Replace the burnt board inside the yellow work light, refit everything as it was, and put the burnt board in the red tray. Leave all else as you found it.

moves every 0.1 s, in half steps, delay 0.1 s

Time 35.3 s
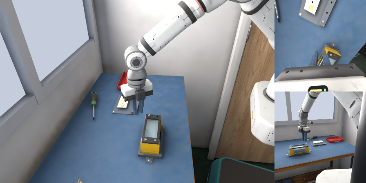C532 R497620400500600500596500527015e574510409

R518502400500622500500
R518502402500622500500
R517502408500616500500
R515502417500604500500
R512500441500574500500
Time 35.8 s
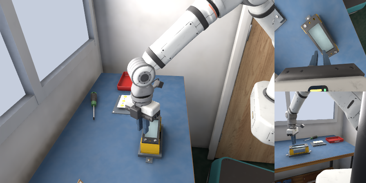C532 R502621374500600500567500426015e576511395

R505500466500542500500
R502498486500518502500
hold
hold
hold
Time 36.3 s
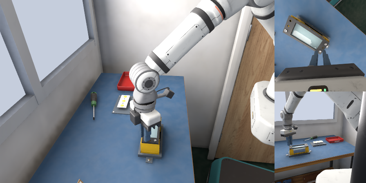C532 R503621369500600500551500414015e577511393

hold
hold
R500500500
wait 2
R500506500
R500512500
R500514500
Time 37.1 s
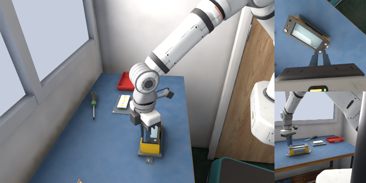C532 R503622369500600500551500414015e576512393

R500510500
hold
R500502500
R500500500500500500485
hold
hold
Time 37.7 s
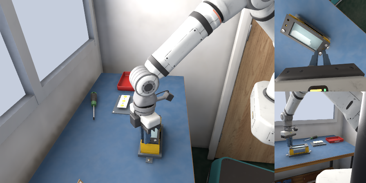C532 R503623369500600500551500414014e575512392

hold
hold
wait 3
R500500500500450498500
R500500500500400498500
R500500500500374500500
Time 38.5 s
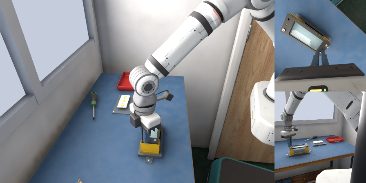C532 R503623369500600500560500420008e575513392

R502500500498372500500
R500500500498372500500
R500500500500370498500
R500500500500370500500
R500500500500370500500
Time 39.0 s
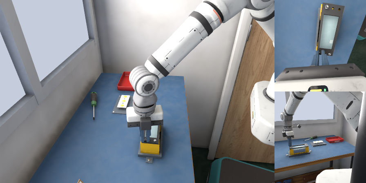C532 R503623369500600500596500529008e575512392

R500500500498372498500
R500500500498372498500
R500500500498372498500
R500500500500370500500
R500500500500370500500
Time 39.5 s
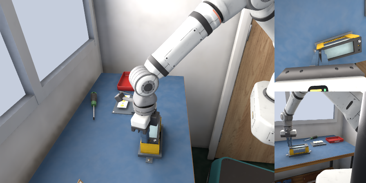C532 R503623369501600500516500599008e575512392

R498500500498370500500
R498500500498372500500
R500500500498372500500
R500500498500370500500
R500500498500370500500
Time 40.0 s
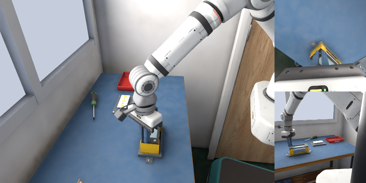C532 R503623369500600500418500557008e575512393

R500500498500370500500
R500500500498372498500
R500500500498372498500
R500500500498372498500
R502500500500370500500
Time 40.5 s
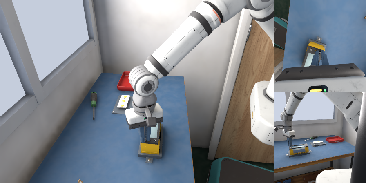C532 R503623369500600500413500451008e575513392

R502500500500370500500
R502500500498370500500
R500500500498388500510
R500500500500470500507
R500500500500562500500
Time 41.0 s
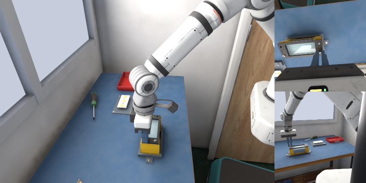C532 R503623369500600500498500400009e575512392

R500498500500618500500
R500498502500630500500
R500498500502630500500
R500500500502628500500
R500500500502628500500
